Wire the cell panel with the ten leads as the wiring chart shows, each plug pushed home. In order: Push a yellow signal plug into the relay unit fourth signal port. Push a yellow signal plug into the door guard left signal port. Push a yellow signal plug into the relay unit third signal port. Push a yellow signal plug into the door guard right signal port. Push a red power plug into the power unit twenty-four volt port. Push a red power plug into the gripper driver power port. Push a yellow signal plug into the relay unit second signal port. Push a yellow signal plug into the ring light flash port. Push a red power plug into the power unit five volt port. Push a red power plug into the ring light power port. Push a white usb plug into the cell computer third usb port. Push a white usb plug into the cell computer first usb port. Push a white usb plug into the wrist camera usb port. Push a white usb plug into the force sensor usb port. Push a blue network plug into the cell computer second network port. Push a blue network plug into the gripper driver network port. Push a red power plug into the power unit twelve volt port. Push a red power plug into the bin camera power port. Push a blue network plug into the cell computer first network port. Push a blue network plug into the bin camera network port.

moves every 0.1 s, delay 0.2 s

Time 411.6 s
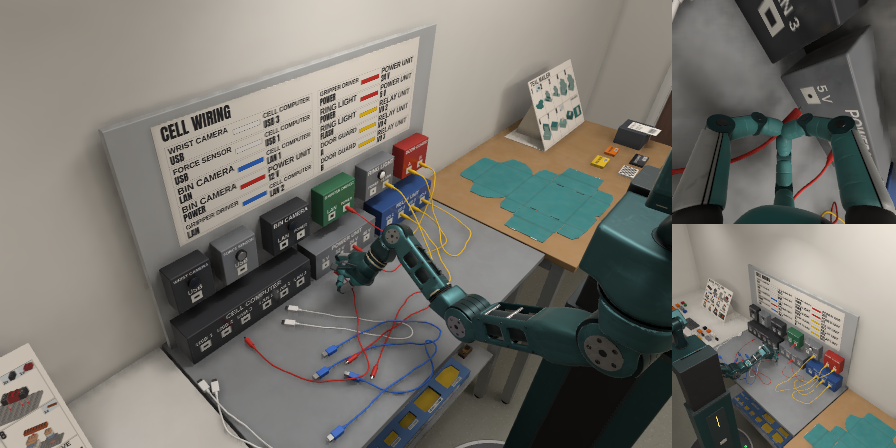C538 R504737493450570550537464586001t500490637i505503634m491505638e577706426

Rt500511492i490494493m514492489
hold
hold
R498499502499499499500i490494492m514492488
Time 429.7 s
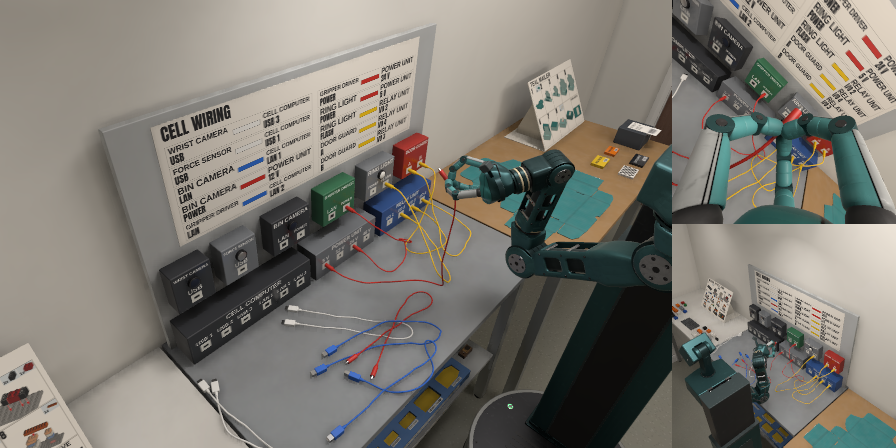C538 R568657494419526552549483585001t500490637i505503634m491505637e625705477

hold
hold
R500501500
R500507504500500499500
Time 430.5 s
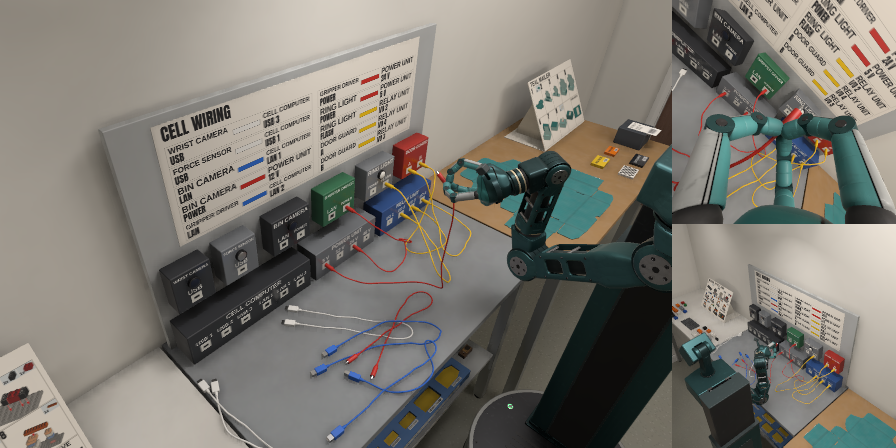C538 R568661496419529552549482586001t500490637i505503634m491505637e626707476

R490545532497501486500t500511492i490494493m514492488
R485543535497502485500
R479539537497502485500t500512491i489493491m516491486
R473534538497502484500t500514489i487493489m517490484
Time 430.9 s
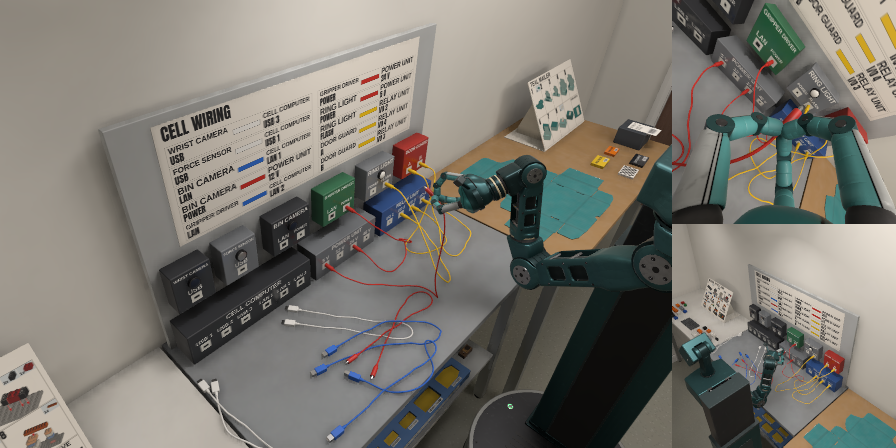C538 R564681509427545552546476586001t500490637i505503634m491505638e629711473

R470529539497501482500i486492488m518490483
R469524538498500483500
R470521536498499485500
R473516531498499490500
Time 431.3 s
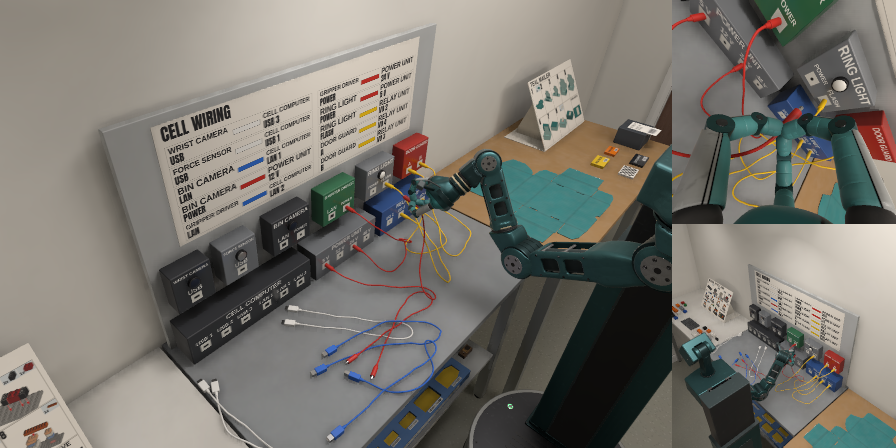C538 R553696526442564550540469586001t500490637i505503634m491505638e622704475

R476509526500500495500
R482504520
R487500513
R492498507
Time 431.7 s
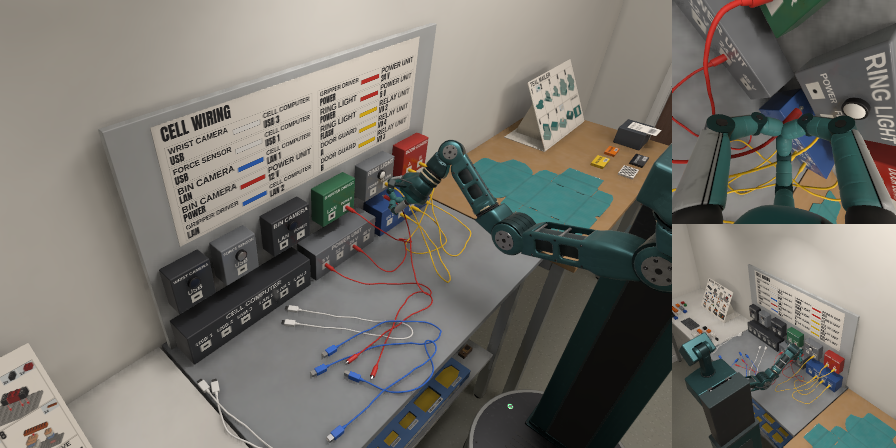C538 R541703538451572549535465587001t500490637i505503634m491505638e613688480

R497498503500500500500i487492489m518490484
Rt500511492i491495493m514492489
R500499500
hold
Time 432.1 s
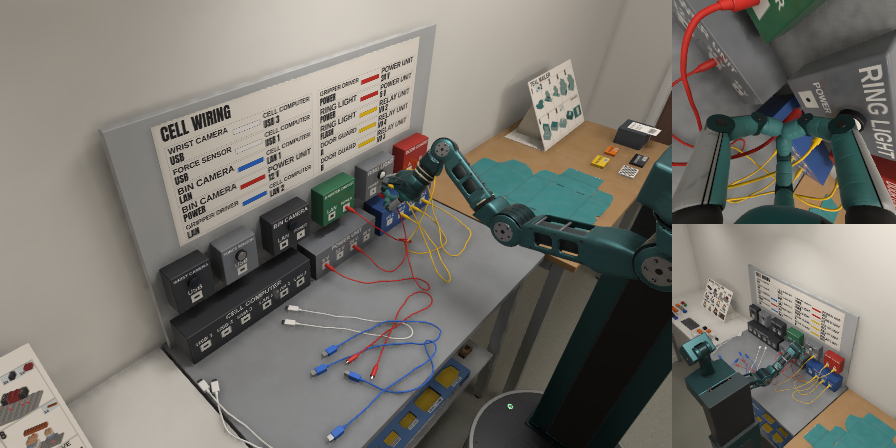C538 R539703541451572549535465587001t500490637i505503634m491505638e612682481

hold
hold
R498500501499501499500
R497500503497503497500
R495499505496504497500
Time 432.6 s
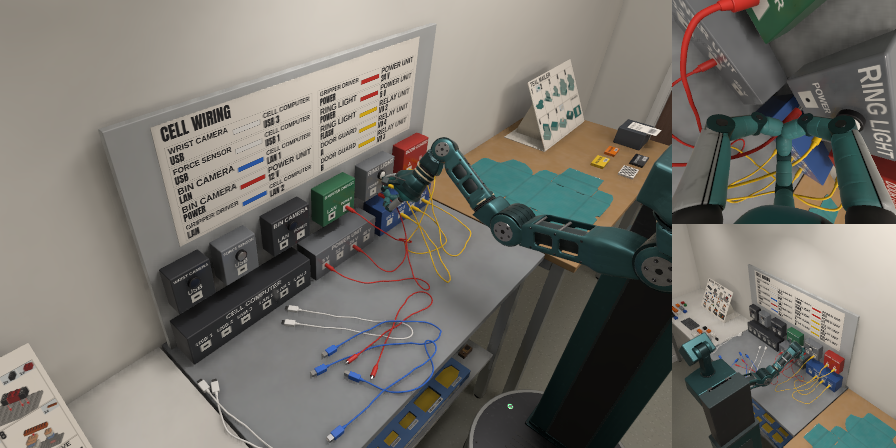C538 R539703541451572549535465587001t500490637i505503634m491505638e612682481

R495499505497503497500
R496500505498502498500
R496500504
R496499504
